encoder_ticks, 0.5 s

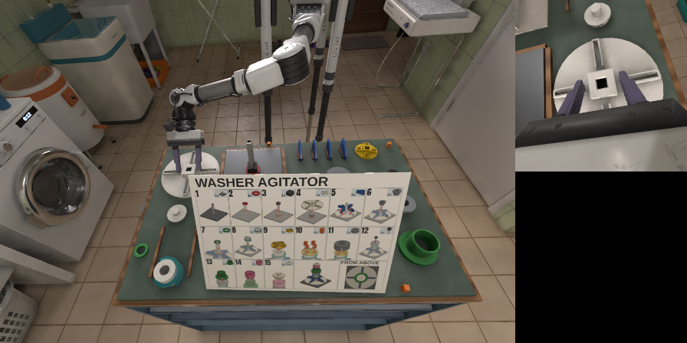R joints 10 93 108 91 132 85 -110, 719 -437 41, 71 1 -71, 1 -100 0, 59. Torso joints 680. Base. Camera 1216 -167 627, -62 -5 -78, 0 100 -7
2159,3103,3272,3089,3546,3017,795,59,680,0,0,2048

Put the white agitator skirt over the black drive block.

2159,3100,3274,3083,3549,3011,798,19,680,0,0,2048
